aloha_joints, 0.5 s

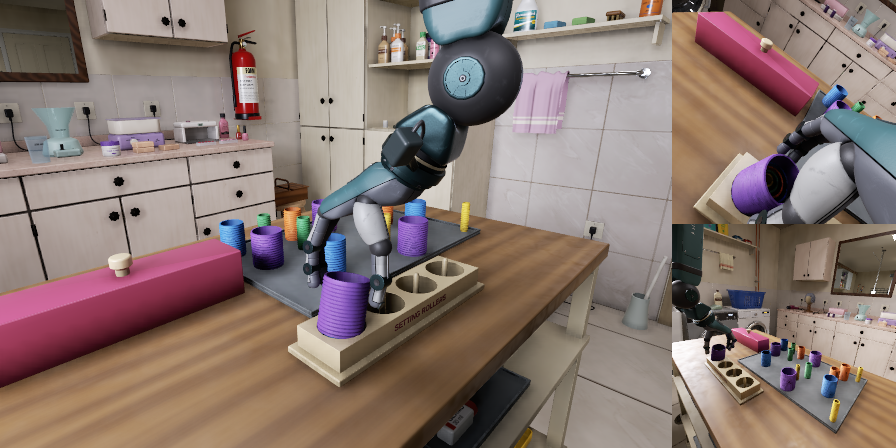R joints -19 57 132 -44 17, 430 152 79, -7 17 -98, 99 9 -5, 68, tips 15 5 125, 24 88 126, 6 88 125. Torso joints 808. Camera 138 417 274, 72 -62 -30, -66 -75 -2
[-0.327, 1.000, 2.299, -0.773, 0.303, 0.71, 0.015, 0.005, 0.125, 0.024, 0.088, 0.126, 0.006, 0.088, 0.125, 0.808]

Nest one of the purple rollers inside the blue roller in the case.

[-0.329, 0.997, 2.303, -0.774, 0.304, 0.54, 0.015, 0.013, 0.125, 0.024, 0.079, 0.126, 0.006, 0.078, 0.125, 0.808]
